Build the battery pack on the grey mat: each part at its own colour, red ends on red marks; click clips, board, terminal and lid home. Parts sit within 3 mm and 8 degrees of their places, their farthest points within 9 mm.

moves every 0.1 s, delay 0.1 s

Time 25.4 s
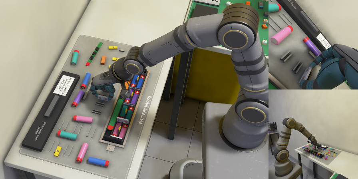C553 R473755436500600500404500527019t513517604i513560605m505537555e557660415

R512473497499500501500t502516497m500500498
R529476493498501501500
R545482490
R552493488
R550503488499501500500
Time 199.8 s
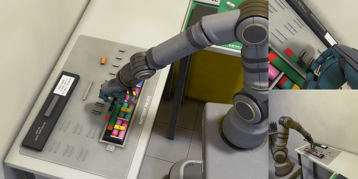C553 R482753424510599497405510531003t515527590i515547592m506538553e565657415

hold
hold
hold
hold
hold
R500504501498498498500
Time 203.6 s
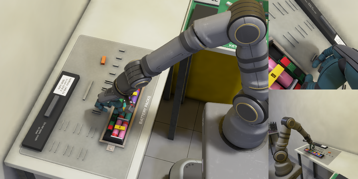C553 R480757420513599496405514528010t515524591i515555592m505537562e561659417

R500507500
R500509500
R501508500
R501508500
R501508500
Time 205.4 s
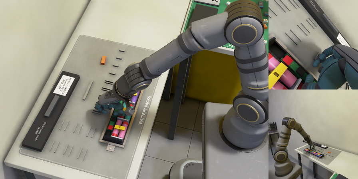C553 R480758421513599496405514528016t514519593i514558592m505537562e562659417

R494478542501496503500t500501498e511500518
R492487556501496503500t500504496
R490494565501496504500
R489497570501496504500
R489499571501496504500
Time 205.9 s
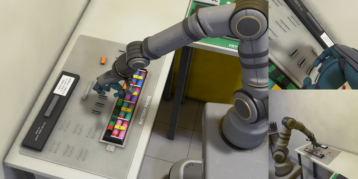C553 R478751438510599498403510523016t514519591i514558592m505537562e564660427

R490500571501496504500t500501499
R490500571501496504500
R490500570501496505500
R491501565501496505500
R492503557501496504500
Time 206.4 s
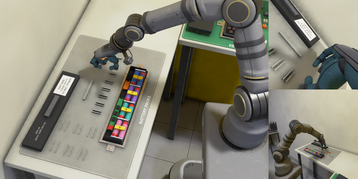C553 R474751465505600499402505518014t514521590i514558592m505537562e565670445

R494507544501496504500
R496509532
R498508519
R499505509500499501500
R499502503
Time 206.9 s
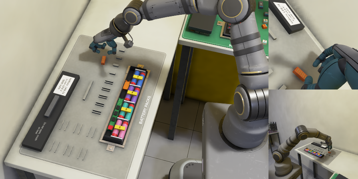C553 R472754480501600500401501514014t514521590i514558592m505537562e565677453

hold
hold
hold
R499511500t501504500i501494499
R499521499
R499524499t501504500i501495500
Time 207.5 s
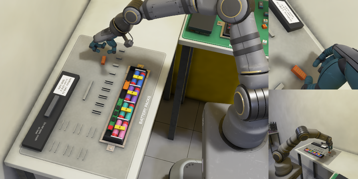C553 R472755480500600500401500513011t514522590i514555592m505537562e565678454

R500519499t500503500i500495500
R500511500i501495500
R500505500t500502500i501495500
Rt500503500i501495500
R500501500t500501500i500497500
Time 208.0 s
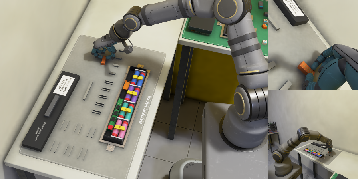C553 R471761480500600500401500513003t515527591i516548592m506537562e564680455

Rt500501499i500497498
Rt500502498m500500498
Rt501505498i501495498m500500497
hold
Ri501495498m500500498
Rt500506498i501495497m500500498
R500500500
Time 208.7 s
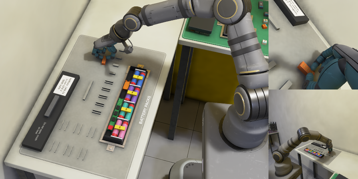C553 R472761480500600500401500513003t515526590i516547592m506537558e564680455

R500494500t500507497i501493496m500500497
R500487499
R503479495501501500500t501509497i501492496m500500498
R508474489501503501500
R518477475500504500500t501510496i502491495m500501498e518471477
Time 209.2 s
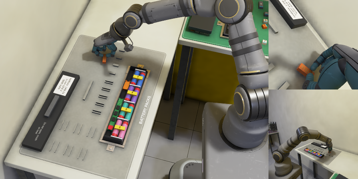C553 R472756479500600500401500514003t514527591i515547592m506537555e565677452

R528482462500505500500e523465469
R535490451500505500500
R539495446500506500500
R537500449499506499500
R534504455499505499500
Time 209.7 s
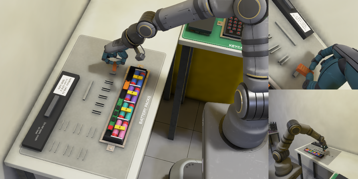C553 R484751462499600501402499521003t515527591i518546592m506538554e574663438

R526508466499505499500
R519510476500504499500i500490494m500500499
R511508486t502510495
hold
R502502497
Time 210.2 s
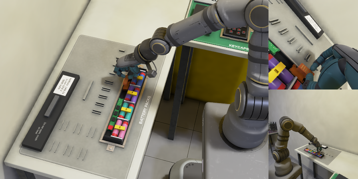C553 R492754452500600500403500526003t515526591i515546592m506538553e575658428

hold
hold
hold
R500503500497500502500
R500506500496499504500
R500508500496499505500
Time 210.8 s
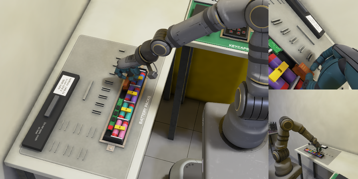C553 R492755452499600498403499526003t515526591i515546592m506538553e576659430

R500508500
R499506500
R499504500
R499503500
hold
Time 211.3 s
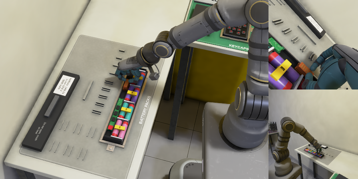C553 R492757452496600496403497525003t516526591i516546592m506538553e577660433

R500501500
hold
hold
Rt500508496i502493496
Rt500503499i501498499
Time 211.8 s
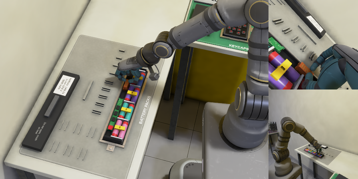C553 R492757452496600496403497525003t516527591i516546592m506538553e577660433

Rt500499500i499500500
Rt500498500i499501500
Rt500497500i499503500
Rt500497500i499503500
Rt500494500i499508499m500499502
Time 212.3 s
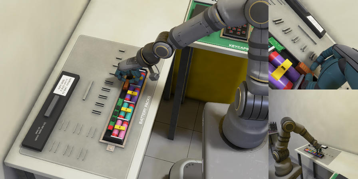C553 R492757452496600496403497525007t516524591i515549592m506538553e577660433

Rt499497500m500499505
Rt499500500
Rt499502500m500500505
Rm500500505
hold
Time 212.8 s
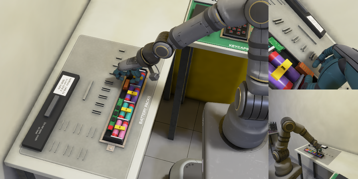C553 R492757452496600496403497525011t515522591i515555591m506537560e577660433

R499499500500501499500
R499499500500501495500
R498499500500501491500
R498498500500502487500
R497498500500502487500
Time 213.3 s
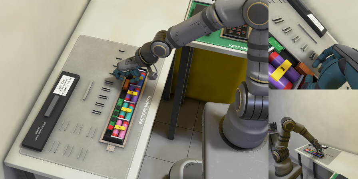C553 R492757452503600496404504526011t515523591i515555591m506537562e574660431

R492497497500502490500
R487498494501501494500
R488500494
R492503496
R497505498
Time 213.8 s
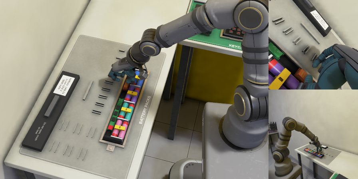C553 R489757450512599497405512528011t515523591i515555591m506537562e568660429

R499506500
R500507500
R501508500t500501500
R501510500
R501510500
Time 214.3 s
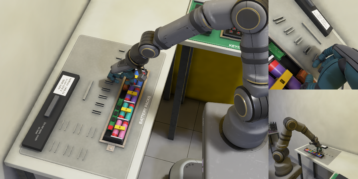C553 R488758450511599497405512528010t514524589i515555591m506537562e567660429

R501510500
Rt500500502
hold
hold
Rt501499504
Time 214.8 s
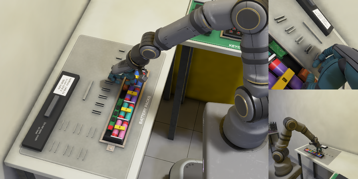C553 R489759450512599497405512528009t514525587i515555591m506537562e567660429

Rt501498505
R499507501
R500497501t501498505
R500485500t501497506
R500475500
R500469500
R500474500t500501499
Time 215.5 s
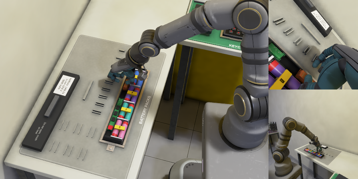C553 R489754450512599497405512528012t515522593i515555591m506537562e570659426

Rt500502497
hold
hold
R500499500t499500500
hold
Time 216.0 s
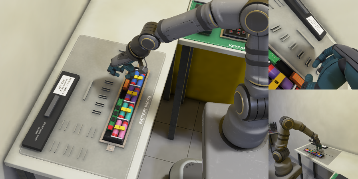C553 R489749450511599497405512528010t515524591i515555591m506537562e572658425

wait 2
Rt500498502i499502504m499500503
Rt500491509i499511511m499501515
Rt501481513i501524513m498517533
Rt500473511i503528508m498537539
Rt499476504i504519502m499546527
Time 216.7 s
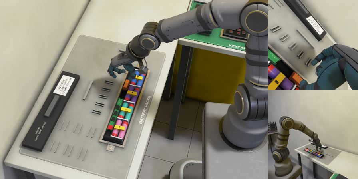C553 R489749450512599497405512528047t515506604i515579606m504551595e572658425

Rt498485499i503509499m500537510
Rt498492498i502503499m500521500
Rm500509499
hold
R496498499t500511501i500495500m500493500
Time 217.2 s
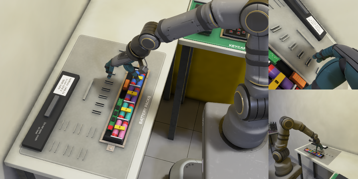C553 R489749450512599497405512528081t513489603i518586605m503589605e572658425

R491495497t500517501i500490500m500488500
R482494493500500501500t500515501i500491500m500488500
R472495488500501502500t500512500i500494499m500488500
R462496483501501503500t500513500i500493499m500488500
R453498479501501503500t500506500i500491499m500488500
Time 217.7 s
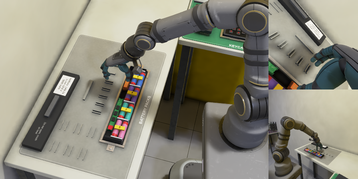C553 R482747447510599497405511529050t513510605i518574606m503571605e568659426

R446499476501501503500t500505500i500490500m500495500
R442500474501501503500t500503500i500495500m500495500
R441500473501501504500t500503500i500495500m500496500
R441500473t500500499i500499500m500499500e459522502
R441500474501501504500t500506499i500495499m500498499
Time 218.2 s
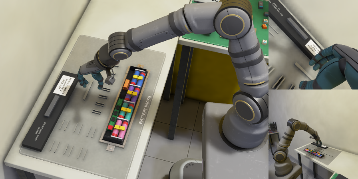C553 R460747437506600498405507530035t513516604i518563605m503562605e553665427

R441500474501501504500t500501500i500499500m500499500
R444500475501501504500t500506499i500495499m500497499
R449500477501501504500t500499500i500500501m500500501
R457500481i500501500
R467500485501500503500t500497501m500501500
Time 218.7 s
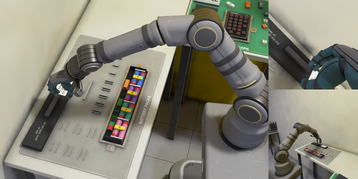C553 R439747428502600499405503531030t513518604i518561605m503562606e538675426

R477500490
R487500494501500502500
hold
hold
hold
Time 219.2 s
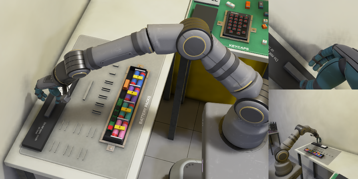C553 R433747426500600500405500531033t513517605i518562605m503562605e534679424

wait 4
R501499501
hold
hold
hold
R500511500t500503500i500498500m500498500
R500521500t500506500i500496500m500496500
R500525500m500496500
